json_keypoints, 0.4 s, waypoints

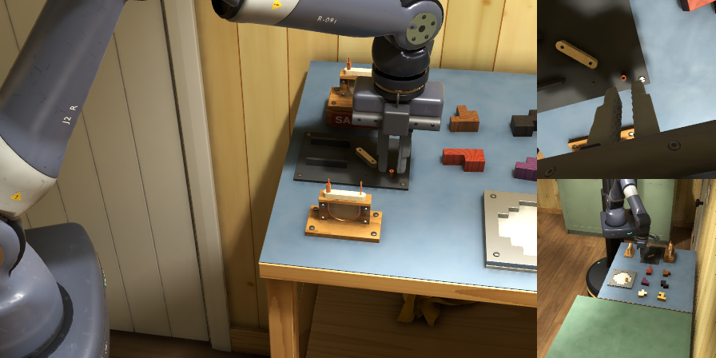R 585 101 42, 0 0 -100, 93 -36 0, 13. Camera 288 -669 716, 12 75 -65, 98 -19 -4
{"arm": {"points": [585.8, 101.0, 162.5, 569.9, 107.5, 42.6, 601.1, 95.3, 42.4]}}

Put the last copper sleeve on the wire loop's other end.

{"arm": {"points": [586.5, 105.9, 149.4, 571.5, 112.5, 29.4, 602.7, 100.4, 29.5]}}
